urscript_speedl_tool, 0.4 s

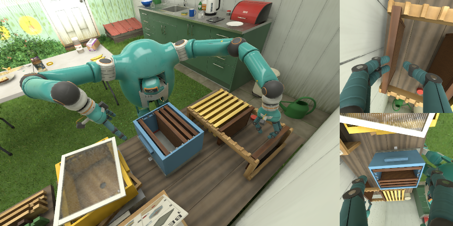R -262 468 415, 30 93 22, -57 -1 82, 126, tips 0 -75 146, 12 74 146, -12 74 146. L 413 616 452, 15 97 -18, -66 23 71, 28, tips 0 23 146, 12 -22 147, -12 -22 147. Base. Camera 1528, -6 70 71, 100 8 0

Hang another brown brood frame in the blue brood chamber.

speedl(in_tool([0.000, 0.000, 0.000, 0.00, 0.00, 0.00]), a=5) # right
rq_move(0) # right
set_thumb([0.000, 0.000, 0.000]) # right
set_index([0.000, 0.000, 0.000]) # right
set_middle([0.000, 0.000, 0.000]) # right
speedl(in_tool([-0.055, -0.061, 0.066, 0.02, 0.05, 0.27]), a=5) # left
rq_move(199) # left
set_thumb([0.000, 0.000, 0.000]) # left
set_index([0.000, 0.000, 0.000]) # left
set_middle([0.000, 0.000, 0.000]) # left
set_base([0.000, 0.000, 0.000])
